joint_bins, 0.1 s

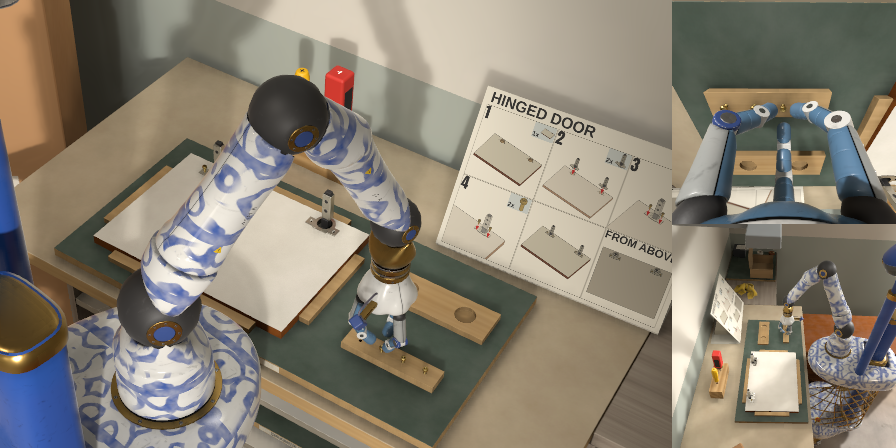R joints 35 25 13 127 -12 29 -81, 389 -143 69, 0 0 -100, 36 93 0, 18, tips 0 -17 147, 15 8 147, -15 9 146. Torso joints 576. Base. Camera -597 -817 1411, 57 46 -68, 65 -76 4

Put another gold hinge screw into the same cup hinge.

128 129 128 128 128 127 128 33 128 128 128 128 128 128 128 128 128 128 128 128 128
